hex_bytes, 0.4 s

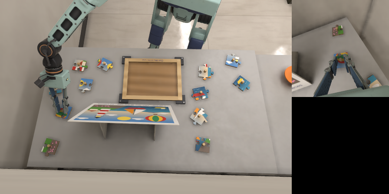R -387 859 270, -8 80 -59, -99 0 14, 24. Base. Camera 895, -1 94 35, 100 1 0

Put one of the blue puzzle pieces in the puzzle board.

7F3802812800800800FF3800800800
